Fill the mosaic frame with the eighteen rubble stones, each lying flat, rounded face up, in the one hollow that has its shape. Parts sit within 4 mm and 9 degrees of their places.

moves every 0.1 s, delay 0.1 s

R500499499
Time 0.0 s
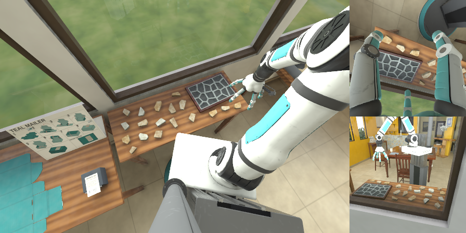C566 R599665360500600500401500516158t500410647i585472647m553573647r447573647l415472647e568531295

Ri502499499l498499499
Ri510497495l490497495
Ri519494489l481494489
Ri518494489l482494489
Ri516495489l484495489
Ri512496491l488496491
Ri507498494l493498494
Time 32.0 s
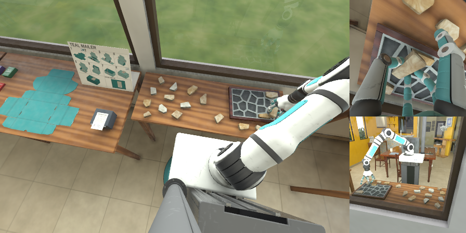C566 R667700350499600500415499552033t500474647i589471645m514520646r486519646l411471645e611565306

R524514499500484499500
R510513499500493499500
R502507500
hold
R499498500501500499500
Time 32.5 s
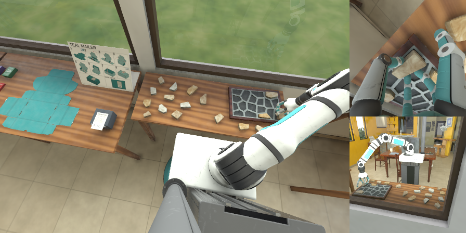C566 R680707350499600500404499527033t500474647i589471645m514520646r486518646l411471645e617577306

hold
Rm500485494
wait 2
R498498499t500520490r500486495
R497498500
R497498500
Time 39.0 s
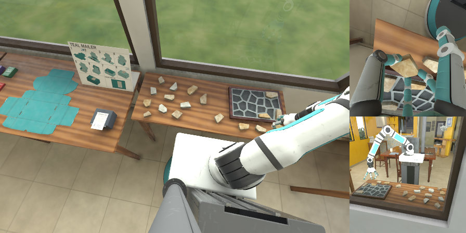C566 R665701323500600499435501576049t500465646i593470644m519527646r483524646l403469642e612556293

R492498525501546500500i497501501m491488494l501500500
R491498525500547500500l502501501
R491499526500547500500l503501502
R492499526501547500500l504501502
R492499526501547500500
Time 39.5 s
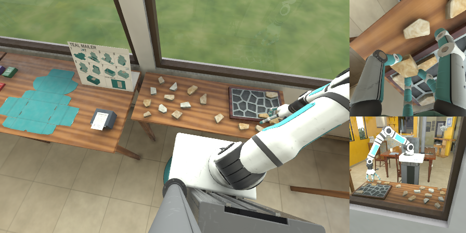C566 R661701337500600499516501599049t500465646i590471645m519527646r483524646l406470643e609558300

R492498526501547500500
R491498526500548500500
R491498525500548500500l502501500
R491499526501547500500
R492500524501545500500
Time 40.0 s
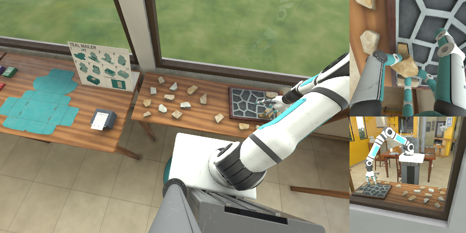C566 R657701351500600499587500549049t500465646i590471645m519527646r483524646l410471645e606561307

R493504521500539500500
R495508516500530500500
R497512508501517500500
R498511502501506500500
R499505500
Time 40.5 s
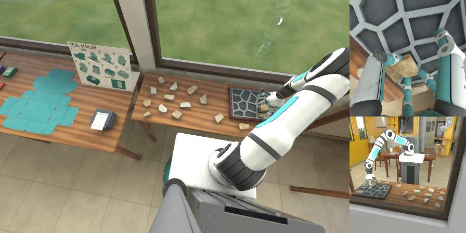C566 R654706360500600500600500497049t500465646i590471645m519527646r483524646l411471644e605566313

hold
R499498499500500500500
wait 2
R500501500
R500503499
R499505499
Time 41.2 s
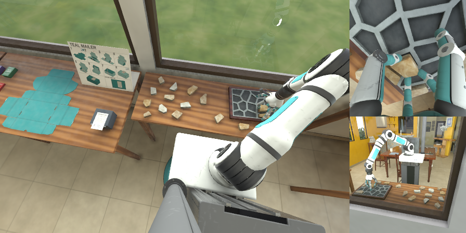C566 R654708360500600500600500497049t500465646i590471645m519527646r483524646l411471644e606568314

R499505499
R499505499
R500504499
Rm490488494l500500501
hold
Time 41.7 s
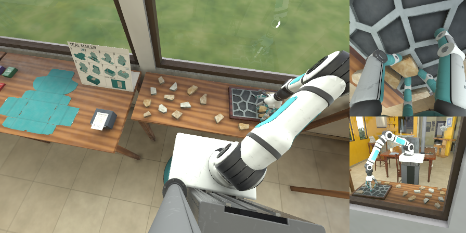C566 R654710360500600500600500497049t500465646i590471645m519527646r483524646l411471644e607570314

hold
Rt500513495m493491496r507490495l501500500
R499498500t500504499m498497499r502497499
Rt500499500m501500500r500501500l499500499
R499496499m501500500
R499493499t500499500m500501500r500501500l499500500
R498489499m500501500r499500500
R491481498500499500500t500498500m501503500r498502500
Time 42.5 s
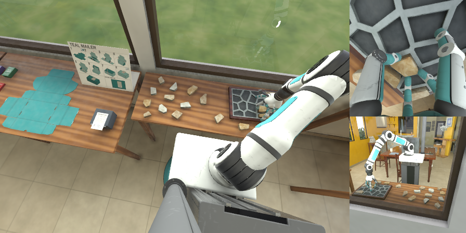C566 R654709360500600500600500497052t500463647i590471645m519528646r482526647l410471645e606568314

R481476496500498500500t500494500i508498496m504505500r495507500l493497496
R465482493500497500500t500493500i513496493m505506500r494509500l487496492
R451493490500496500500t500496500i513496492m505505500l482494488
R443499489500495500500i513496491r497504500l485495490
R440499488500494500500i511496491l490497493
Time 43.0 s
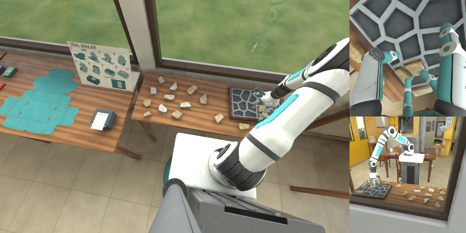C566 R640701358500600500600500501067t500457647i600468639m524534646r476533647l399467638e598557312

R439499488500494500500i509497493l494498495
R439499488500495501500i506498495
R439499488500495501500
R439499488500494501500l498499498
R439500488500494501500
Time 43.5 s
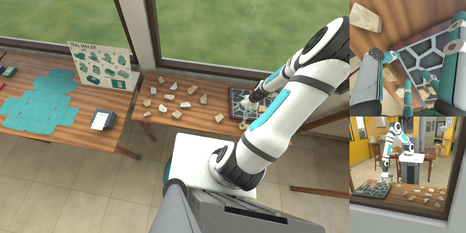C566 R608701351501600500599499512070t500457647i612464630m525535647r475535647l389464631e583547313

R441501488500495501500
R449507489500496500500
R460512491500496500500
R476515495
R489513497
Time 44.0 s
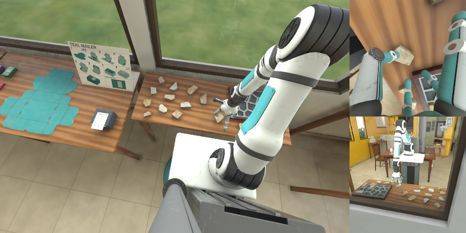C566 R579704346501600500598499521070t500457647i613464629m525535646r475535647l387463629e569544316

R497507498
R500501499500500501500
hold
hold
hold
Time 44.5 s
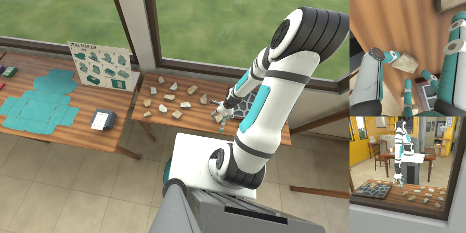C566 R576708345500600500598500521070t500457647i613464629m525535646r475535647l387463629e568547319

hold
R501500499
R502500498
hold
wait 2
R501507499t500504500m498497500r502497500
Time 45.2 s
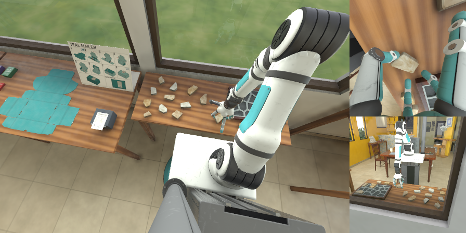C566 R576708345500600500598500521070t500457647i613464629m525535646r475535647l387463629e569547319

R502513498t500505500m497496500r503495500
R501514498t500505500
R501510499t500505500m497496500r503495500
Rt500505500m497496500r503495500
R500501499t500501500m497496500r503496500
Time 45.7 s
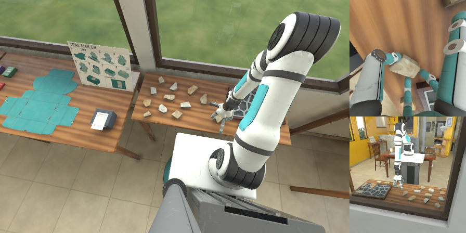C566 R577714345500600500598500521060t500462647i613464629m522531646r478530647l387463629e570552323

Rt500499500m497496500r503496500
Rm501500500r504495500
Rt500508498i499500501m497495498r504495498l501501501
Rt500515495i496501504m494491496r507491495l504501504
Rt500520492i494502505m490487494r509488493l507502506
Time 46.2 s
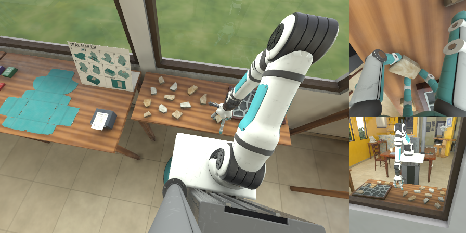C566 R577714345500600500598500521052t500464647i612464630m521528646r482525647l388464630e570552323

Ri493502506m490487494
Ri494502505m489486494r509488494l506502505
Ri494502505l506502505
Ri494502505l506502505
Ri495502504l506502504
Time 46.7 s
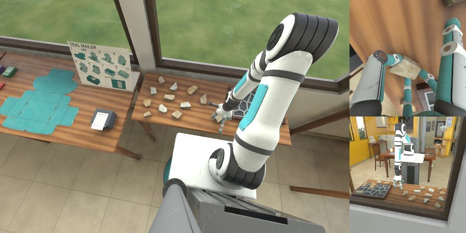C566 R577714345500600500598500521050t500466646i604466637m520528646r482525646l395466636e570552323

R501497499
R501489499
R501480500500499500500l504501502
R504472504500493500500r510489494l505502503
R509469510500485500500
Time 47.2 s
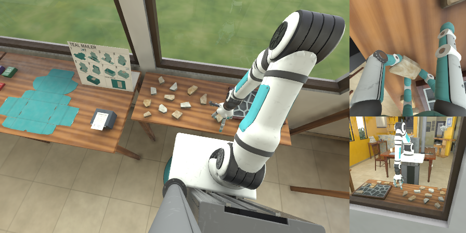C566 R577710345500600500598500522050t500466646i600468640m520528647r482525646l402468641e569548320

R517478521500473500500m489486493l505502503
R525490531500461500500
R528497535500455500500
R529499536500453500500
R530499536500451500500
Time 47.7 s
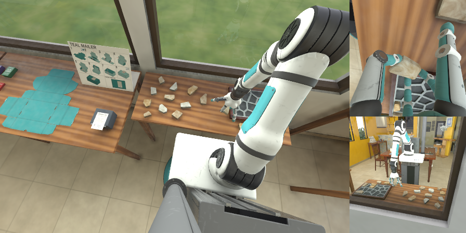C566 R587701358500600500571500571050t500466646i599468640m520528646r482525646l408470644e572546317

R530499537500450500500
R530499538500450500500
R530499538501450499500
R530498538501450499500
R530498537501451500500
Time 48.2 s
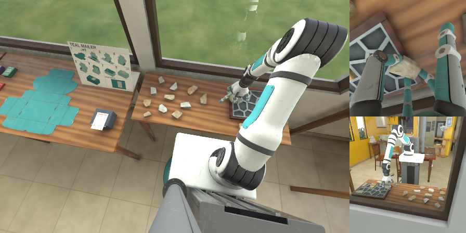C566 R602701378500600500486500599050t500466646i599468640m520528646r482525646l408470644e579556324

R526502533500456500500
R521507527500464500500
R514511518501475499500
R508512508501487499500
R502509501
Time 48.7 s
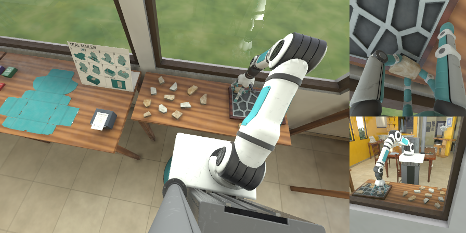C566 R615705395500600499422500562050t500466646i599468640m520528646r482525646l408470644e584570330

R500503499m488486493r510490494
R499499499501500500500
hold
hold
R500501499
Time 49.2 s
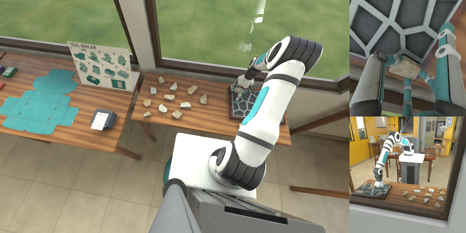C566 R615707395500600500421500561050t500466646i599468640m520528646r482525646l408470644e585571331

R500503499
R500505499
R499506499
R499505499
R500503499
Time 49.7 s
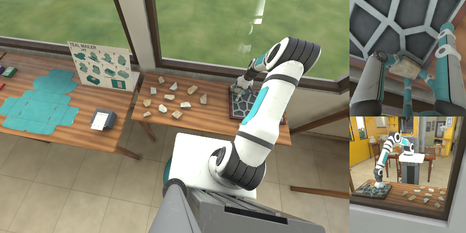C566 R615709395500600500421500561050t500466646i599468640m520528646r482525646l408470644e585573332

R500501499
R500500499
hold
Rr511491495
Rt500513495m491490495r508493496
Rt500505499m497496499r503497499
R500498499t500499500m500501500r499500500
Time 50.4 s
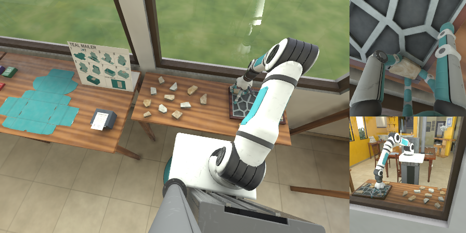C566 R615710395500600500421500561050t500466646i599468640m520528647r482525646l408470644e585574332

R500497499
R500496499m500501500r500501500
R499490499500501500500t500500499r500501500
R497483500t500497500m502502500r499503500
R486477501500504500500t500493500i504498497m504504500r495507500l493498496
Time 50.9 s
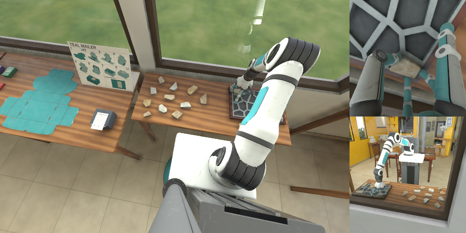C566 R615709395500600500421500561054t500464646i599468640m521530647r481526647l408470644e585572331

R473476502500508500500t500495500i506498496m503503499l488496492
R456484503500513500500t500497500m502502500l487496492
R442495505500517500500i509497493l488496491
R436500506500519500500l490497492
R435499506500519501500i506498495l495498496
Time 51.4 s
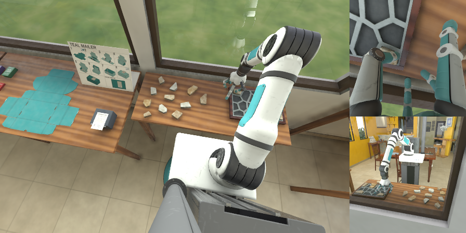C566 R594700398501600500437500577067t500459646i605466636m525534647r476533647l394466635e571562331

R434499505500519501500i504499497l497499497
R434499505500520501500i504499496l496499497
R435499506500520501500l496499496
R435499505500519501500i504499496
R435499505500519500500i504499496
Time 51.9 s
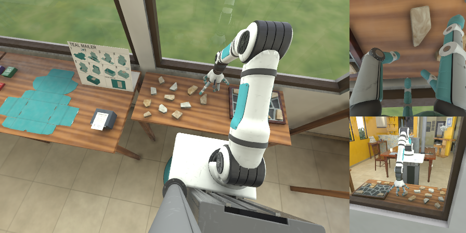C566 R561700400500600500465500594067t500459646i609465633m525534647r476533647l390464631e556561333

R435499505500520500500i504498496
R435499506500520501500
R436499506500519501500
R436499505501519501500i504499496
R437500505501519501500
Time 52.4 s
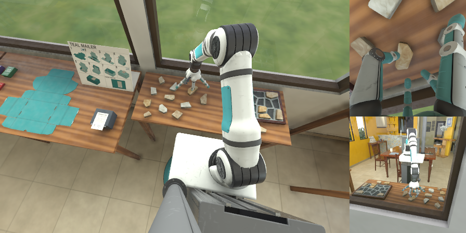C566 R526700403501600499501501600067t500459646i610464632m525534647r476533647l387464629e538564334

R444508504500517501500
R454515504500514501500
R472517502500509501500
R488514501501504501500
R497507500
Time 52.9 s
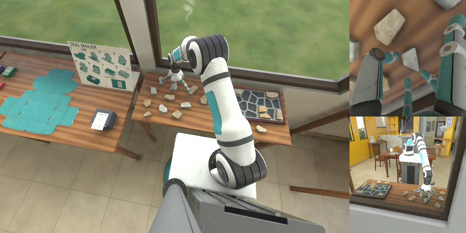C566 R499706406501600499529500596067t500459646i610464632m525534647r476533647l387464629e524574335

R500502499
hold
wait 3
R501498499
hold
R501498498
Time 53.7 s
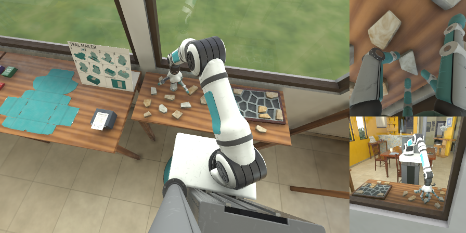C566 R498708406500600500530500595067t500459646i610464632m525534647r476533647l387464629e523575336

hold
hold
hold
R501505499t500503501i503499497m497497500r502496500
R501512498t500504501m497495500r503495500
R501513498t500505500m497495500r503495500
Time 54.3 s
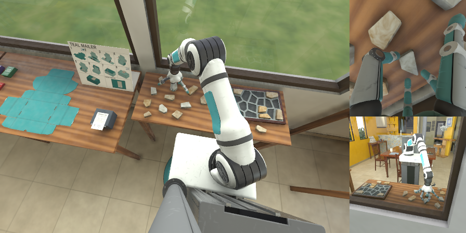C566 R498710406500600500530500595064t500460647i610464632m524533647r477532647l387464629e523577336

R501509499500500500500t500506500m497495500r504495500
R501504499t500506500m496495500r504495500
Rt500506500m496495500r504495500
R501499499t500506500m499500500r502498500
Rt500504498m497497498r503497498
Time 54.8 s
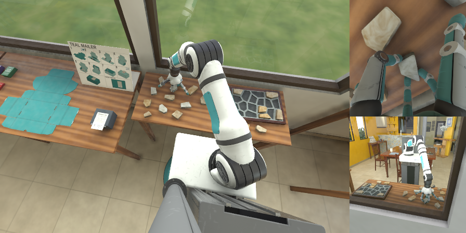C566 R498713406500600500530500595050t500467647i610464632m521527648r480526647l387464629e523579337

Rt500510496i500500499m493492496r506492496l504501503
Rt500516492i497501502m489486493r510487493l506502505
Rt500518492i495502504m488485493r511486493l506502505
Ri495501504m489486493r511487493l506502505
Ri497501502m489487493l506502505
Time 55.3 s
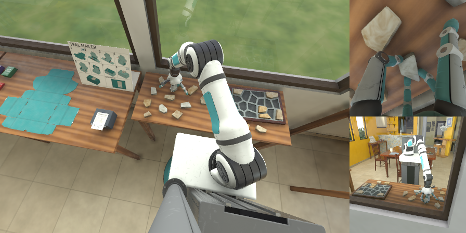C566 R498714405500600500530500595047t500469646i603467638m520526647r481524647l393465634e523579337

Ri498500501l506502504
Ri504499497l497499497
Ri504499497
Ri504499497l494498495
Ri504499497l494498494
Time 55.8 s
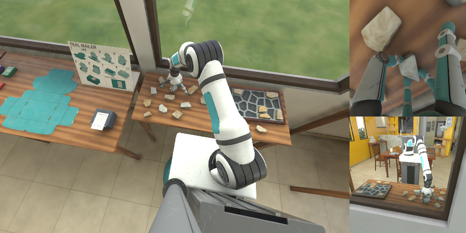C566 R498714405500600500530500595046t500470646i601467640m520525647r481525647l394466634e523579337

hold
Ri504499497
Ri504499497
hold
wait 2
R501489499
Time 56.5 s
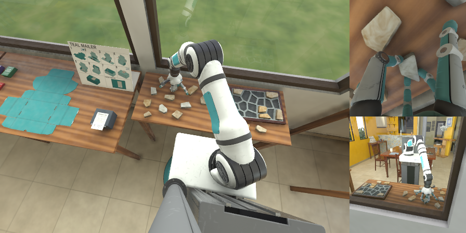C566 R498714406500600500530500595046t500470646i603467638m520525647r481525647l391465631e523579337

R502478498
R509468496500504500500
R519466493500509500500
R534475489500516500500
R548488484500522500500
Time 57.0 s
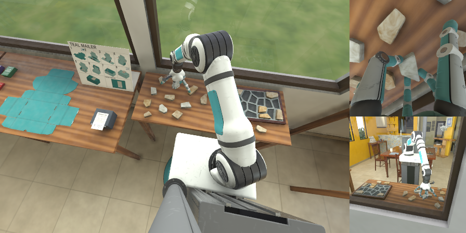C566 R504701404500600500539500592046t500470646i603467638m520525647r481525647l391465631e526569334

R557496482500526500500
R560498481500528500500
R561499480499528500500
R562498480499528500500
R562498480500529499500
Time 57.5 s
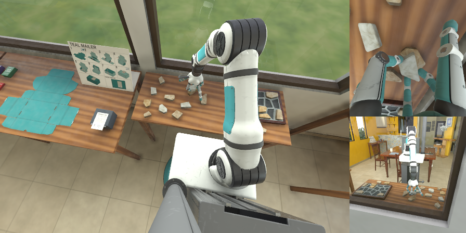C566 R535700395499600500578501562046t500470646i603467638m520525647r481525647l391465631e541558331

R561499479500529499500
R561499480500528500500
R561499480500528500500
R561498480500528499500
R561498480500528499500
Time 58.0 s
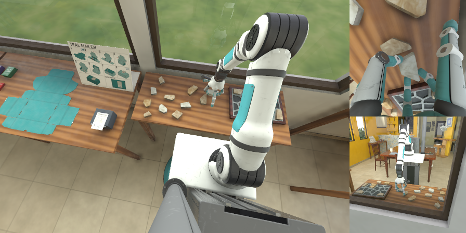C566 R568699385499600500599501513046t500470646i603467638m520525647r481525647l391465631e558553327

R561499480500528499500
R561499480500529499500
R561499480499529500500
R561499480499528500500
R561499481500528499500
